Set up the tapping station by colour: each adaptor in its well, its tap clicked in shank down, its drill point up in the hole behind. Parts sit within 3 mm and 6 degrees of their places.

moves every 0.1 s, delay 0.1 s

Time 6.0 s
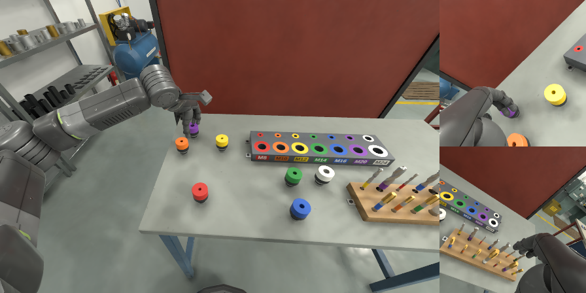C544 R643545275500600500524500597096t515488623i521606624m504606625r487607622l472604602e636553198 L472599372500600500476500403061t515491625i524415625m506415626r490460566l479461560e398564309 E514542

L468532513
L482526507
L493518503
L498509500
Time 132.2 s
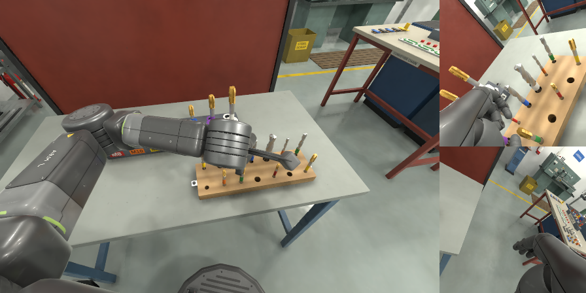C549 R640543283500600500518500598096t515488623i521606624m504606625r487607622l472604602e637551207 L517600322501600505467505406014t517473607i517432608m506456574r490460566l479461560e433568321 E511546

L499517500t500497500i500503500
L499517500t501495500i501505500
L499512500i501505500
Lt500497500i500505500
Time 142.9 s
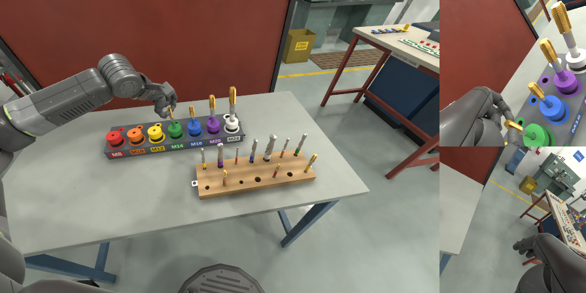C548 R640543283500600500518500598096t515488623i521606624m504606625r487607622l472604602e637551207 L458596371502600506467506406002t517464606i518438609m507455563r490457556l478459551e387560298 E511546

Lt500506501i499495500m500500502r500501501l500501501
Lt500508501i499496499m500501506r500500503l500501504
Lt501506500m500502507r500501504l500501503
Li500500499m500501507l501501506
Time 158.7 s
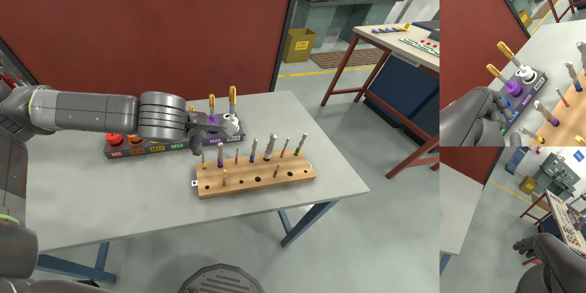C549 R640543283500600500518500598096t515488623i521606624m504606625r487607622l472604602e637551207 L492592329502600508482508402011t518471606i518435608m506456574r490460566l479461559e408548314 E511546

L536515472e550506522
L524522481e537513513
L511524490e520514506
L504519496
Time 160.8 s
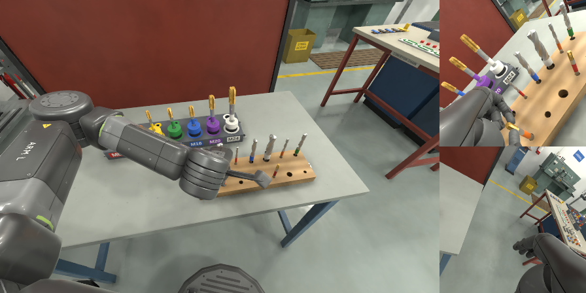C548 R640543283500600500518500598096t515488623i521606624m504606625r487607622l472604602e637551207 L503611320502600507482508402000t518466607i519444609m506456574r490460566l479461559e424559320 E511546

Lt501493495i501508494m500500497r500500497l500500498
Lt501489493i502511492l501500497
Lm500500497r500500497
Lt501489495i502510494m500500497r500500497l501499497
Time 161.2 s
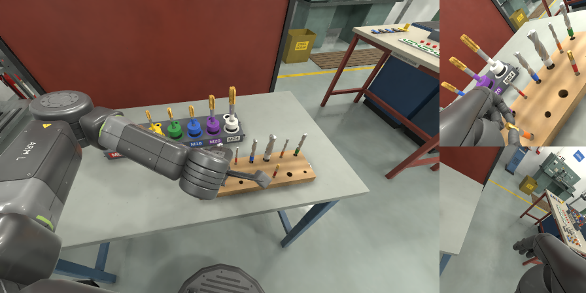C548 R640543283500600500518500598096t515488623i521606624m504606625r487607622l472604602e637551207 L503611320502600507482508402000t518465606i520445608m506456571r490460563l479461557e424559320 E511546

Lt501491496i499508496m500500497r500500497
L498499500t502492496m500500497r500500497l500500498
Lm500500497r500500497l500500498
Lt502495498i501506497m500500497l500500498
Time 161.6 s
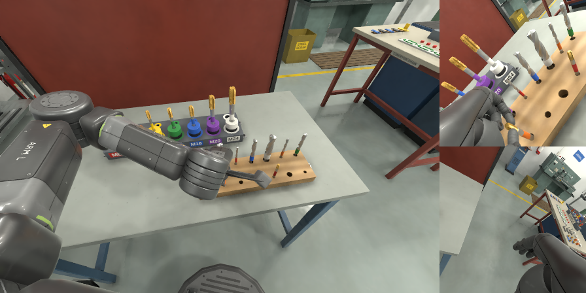C548 R640543283500600500518500598096t515488623i521606624m504606625r487607622l472604602e637551207 L503611320502600507482508402000t517465606i519445608m506456567r490460560l479460554e423559320 E511546

Lm500500497r500499498l500499498
Lm500500497
Lm500499498r499499499l500499499
L499496500
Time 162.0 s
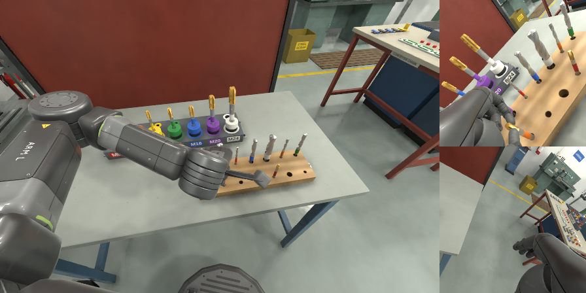C548 R640543283500600500518500598096t515488623i521606624m504606625r487607622l472604602e637551207 L503611320502600507482508402000t518465606i519445608m506456564r491460558l479460552e423559320 E511546

L499490500r500499499l500499499
L499479500e500484502
L498468500
L492465500500499500500t500494497r499499499
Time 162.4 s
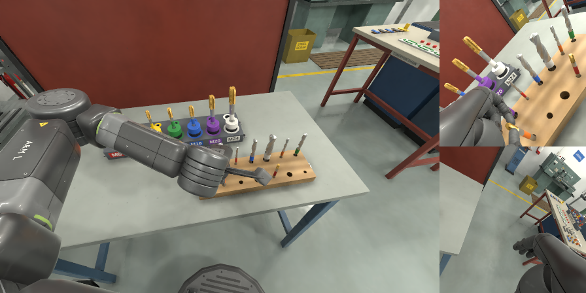C549 R640543283500600500518500598096t515488623i521606624m504606625r487607622l472604602e637551207 L503606320502600507482508402000t518465606i519445608m506455563r490459557l478458551e423554320 E511546

L483471501500497500500t501492496i502507496
L468482502500495500500t501491496i502508495r499498499
L453488504500492500500t501490495i502509494
L442491508500490500500t501489494i501511493e445494473
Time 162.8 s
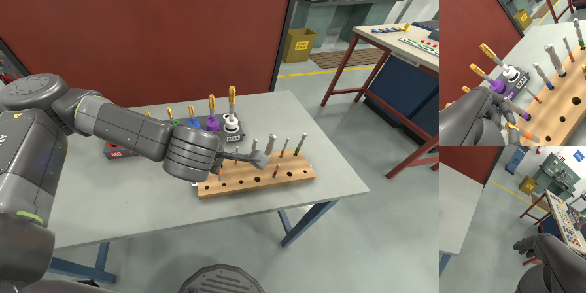C549 R640543283500600500518500598096t515488623i521606624m504606625r487607622l472604602e636551207 L495596320501600508486508401000t518465606i520445608m506455563r490457556l478458551e413550317 E511546

L439492514500489500500t502488493i501512492e442493465
L440492521500489501500e444496461
L443491528500489501500e449499459
L446491535500488500500e459501461
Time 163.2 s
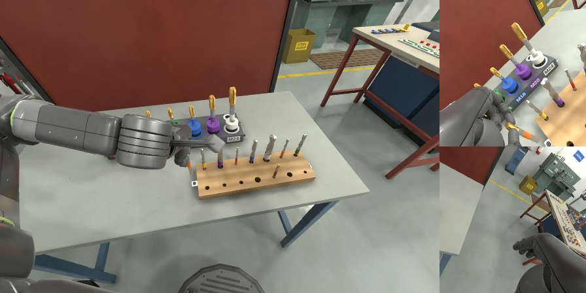C548 R640543283500600500518500598096t515488623i521606624m504606625r487607622l472604602e637551207 L473593326500600508500508400000t518465606i519445608m506455563r489457556l478458551e392549303 E511546

L449490538500488500500t501489494i502511493e467499465
L449491540500488500500t501488494i503512493
L450491540500489500500
L449490541500488500500t501489495i501510494
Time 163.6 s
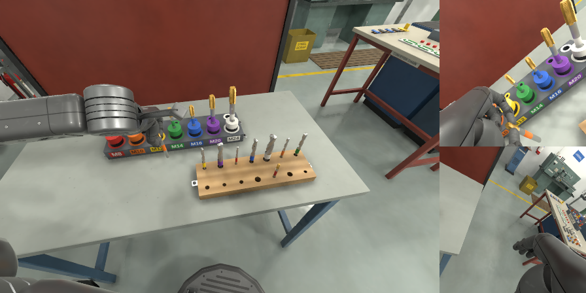C549 R640543283500600500518500598096t515488623i521606624m504606625r487607622l472604602e637551207 L454590340499600507516507402000t518465606i519445608m506455563r489457556l478458551e380548290 E511546

L449491540500488500500t501488494i502511493
L450491540500488500500t501488493i502512492
L453492538501489500500t501489494i501511493
L459494533501490501500t502488493i499512492
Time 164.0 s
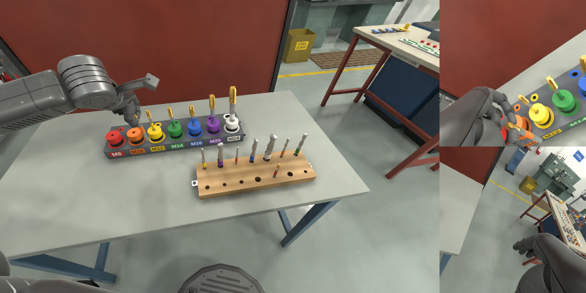C549 R640543283500600500518500598096t515488623i521606624m504606625r487607622l472604602e637551207 L435586356498600507531507405000t517464606i522446608m506455563r489457556l478458551e377549285 E511546

L467500526501492501500e499499498
L478505517500495501500e499498499
L488511509500497500500t503489494i501511493
L496511503t503493496i500507495
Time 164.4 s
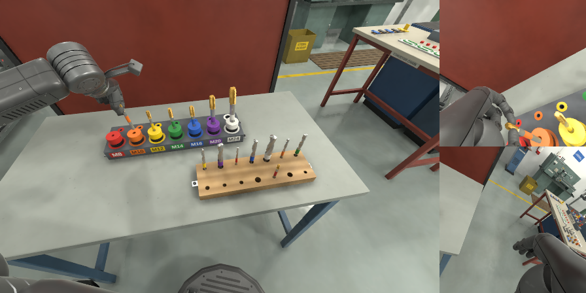C548 R640543283500600500518500598096t515488623i521606624m504606625r487607622l472604602e637551207 L423587365497600507539507408000t517465606i520446609m506455563r489457556l478458551e377549284 E511546

L499506501t502495497i499505496
hold
L500500500i501505497
hold
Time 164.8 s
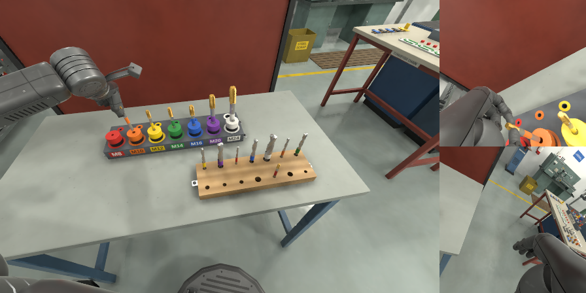C549 R640542283500600500518500598096t515488623i521606624m504606625r487607622l472604602e637551207 L422589365497600507540507409000t518465606i519445608m506455563r489457556l478458551e377549284 E511546

hold
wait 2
L501500501
hold
hold
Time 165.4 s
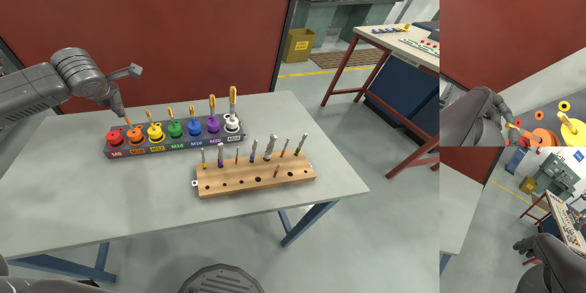C549 R640543283500600500518500598096t515488623i521606624m504606625r487607622l472604602e637551207 L423589365497600507540507409000t518465606i519445608m506455563r489457556l478458551e377549284 E511546

L499499500
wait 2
L498502500
L497505500
L497508500
L498508501
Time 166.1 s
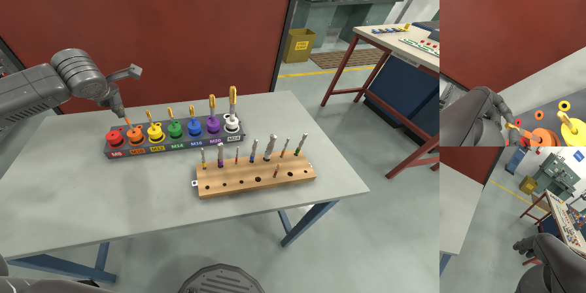C549 R640543283500600500518500598096t515488623i521606624m504606625r487607622l472604602e637551207 L422590365497600507540507409000t518465606i519445608m506455563r489457556l478458551e376550284 E511546

L500509501500500501500
L501510501500500502500
L503511501499500503500
L502510501499500503500
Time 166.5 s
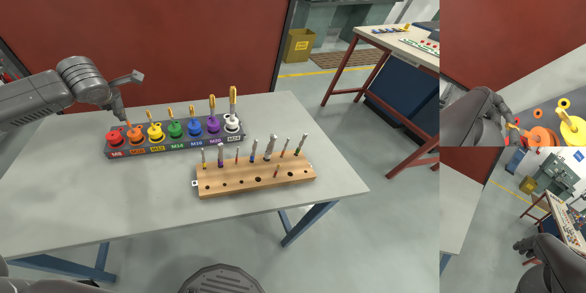C549 R640543283500600500518500598096t515488623i521606624m504606625r487607622l472604602e637551207 L422594365495600507540508409000t518465606i519445608m506455563r489457556l478458551e377551285 E511546

hold
Lt500494498i501507496
Lt500492497i501508495
L500501500t500491496i502509494
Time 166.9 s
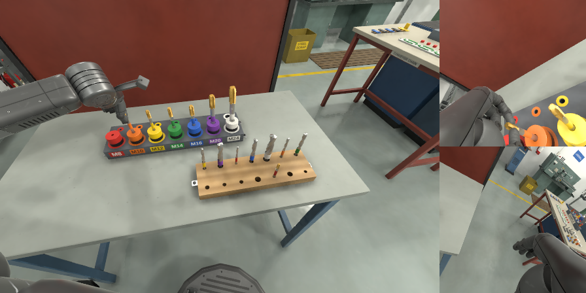C549 R640543283500600500518500598096t515488623i521606624m504606625r487607622l472604602e637551207 L423596365493600506540508409000t518465606i519445608m506455563r489457556l478458551e377551286 E511546

Lt501490496i502510494
L500503500t502482490i504517488m500500501r500501501l500500501
L500505500t503474482i506524479
L500510500t504472480i507526477
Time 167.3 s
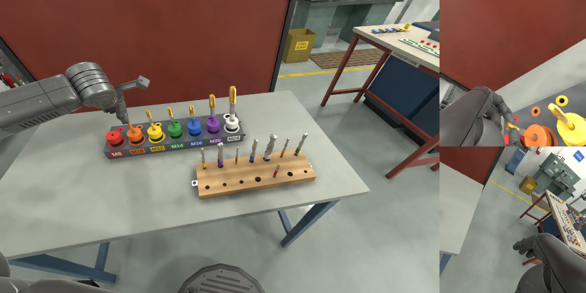C549 R640543283500600500518500598096t515488623i521606624m504606625r487607622l472604602e637551207 L423596365493600506540508409000t518465606i519445608m506455563r490457556l478458551e377551286 E511546

L499515499m500500499r500499499l501500500
L499518499t504472480
L499518499l500500499
L499516499
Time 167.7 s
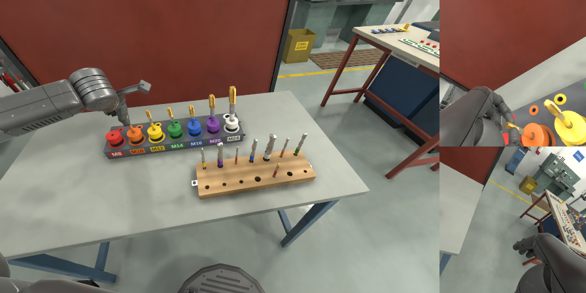C548 R640543283500600500518500598096t515488623i521606624m504606625r487607622l472604602e637551207 L423598366493600507540509409000t518464605i519444608m506455563r490457556l478458551e377552286 E511546

L499516500498500501500
L499512500
L499507500
L498501500
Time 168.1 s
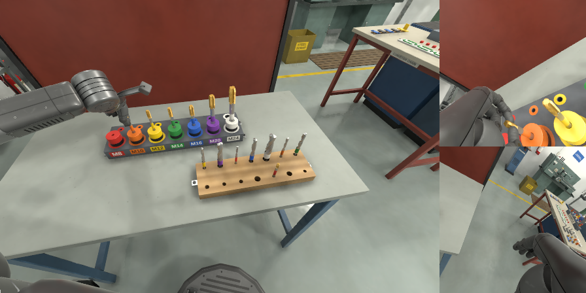C548 R640543284500600500518500598096t515488623i521606624m504606625r487607622l472604602e637551208 L423599366493599507540510409000t518463604i519443607m506455563r490457556l478458551e377552287 E511546

L498496501
L499494501
L499494501
Lt503476481i507527479
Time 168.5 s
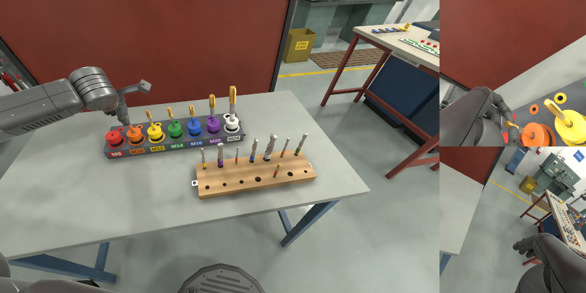C549 R640542283500600500518500598096t515488623i521606624m504606625r487607622l472604602e637551207 L423598365492600505540508409000t518462606i518443608m506455563r490457556l478458551e378552285 E511546

Lt504474478i508529475
hold
hold
hold
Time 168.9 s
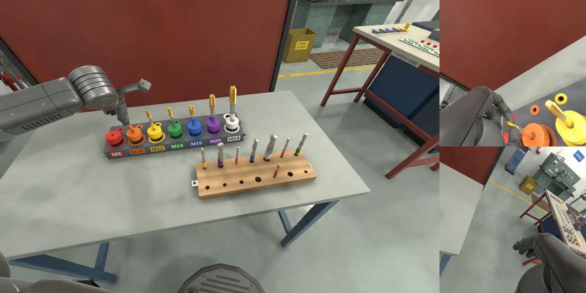C549 R640542283500600500518500598096t515488623i521606624m504606625r487607622l472604602e637551207 L423598365492600506540508409000t518462606i518443609m506455563r490457556l478458551e378552285 E511546

L501500499
L501502499t503479484i506523482
L501502499t501492495i502509495
L500502499t500501500i500499500
Lt500501500
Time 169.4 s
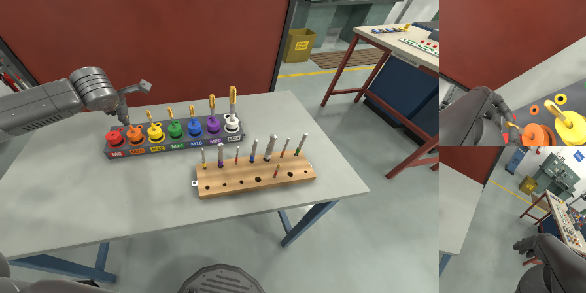C549 R640543283500600500518500598096t515488623i521606624m504606625r487607622l472604602e637551207 L423598365492600506540509409000t519463606i519443609m506455563r490457556l478458551e378552286 E511546

Lt500502500i499498500
Lt500503500i500498500
Lt500506500i499495499m500500502r500501501l500501501
Lt499506500i499493499m500501506r500501502
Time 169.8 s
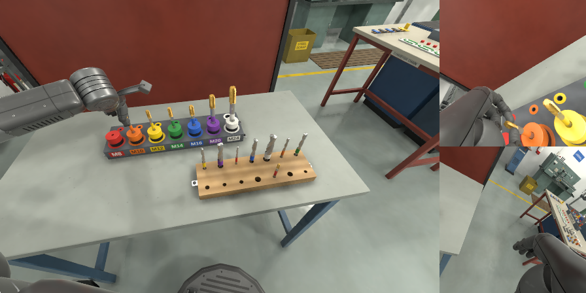C549 R640543283500600500518500598096t515488623i521606624m504606625r487607622l472604602e637551207 L423598365492600506540508409002t519465606i518441609m506455563r490457556l478458551e377552286 E511546

Li499496499r500502506l501502505
L500499500m500500506r500501504l501501503
Lm500500506r500501507l501501506
Lr500501505
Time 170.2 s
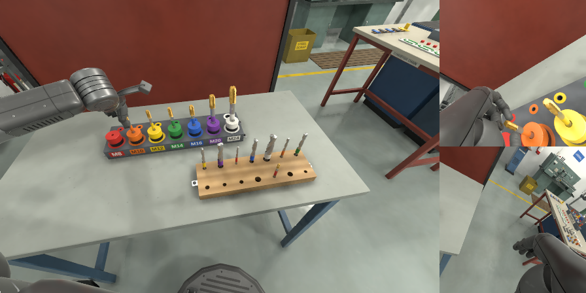C549 R640543283500600500518500598096t515488623i521606624m504606625r487607622l472604602e637551207 L423598365492600506540508409010t518471606i517435608m506456570r490459561l478460555e377552286 E511546

Lr500501503l501500504
L500493500m500500501r500500502
L500486500m500500501r500500501
L505475499500501500500
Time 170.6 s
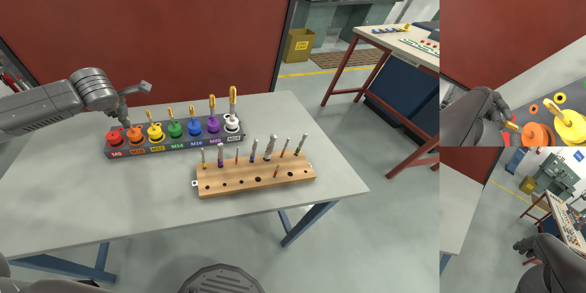C549 R640543283500600500518500598096t515488623i521606624m504606625r487607622l472604602e637551207 L423597365492600506540508409010t518471606i517435608m506457573r490460566l479461559e378551286 E511546

L512470496500503500500e503489504
L526474492500506499500
L539485488500509499500
L551498484499511499500
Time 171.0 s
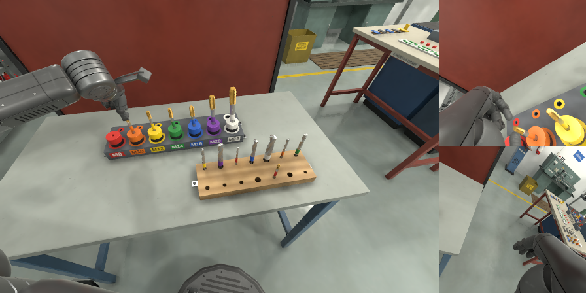C548 R640543283500600500518500598096t515488623i521606624m504606625r487607622l472604602e637551207 L430588363494600507535508407010t518471606i517435608m506457574r490460566l479461560e379549289 E511546

L558503483500512500500
L561505482500513500500e522497527
L560505482500513499500e524497527
L560504481499513499500e527497528
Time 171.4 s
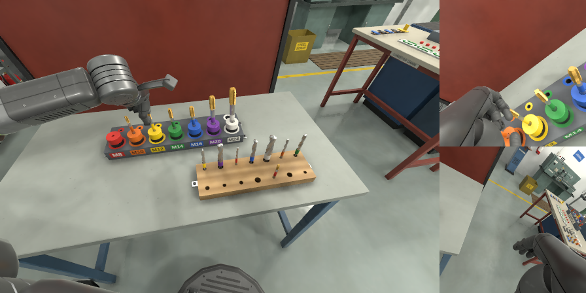C549 R640543283500600500518500598096t515488623i521606624m504606625r487607622l472604602e637551207 L452589356495600508520508402010t518471606i517435608m506457574r490460566l479461560e387548298 E511546

L561504481499513499500e532500530
L561505481500513499500e536499530
L561506481500514499500e537499528
L560504481500514498500
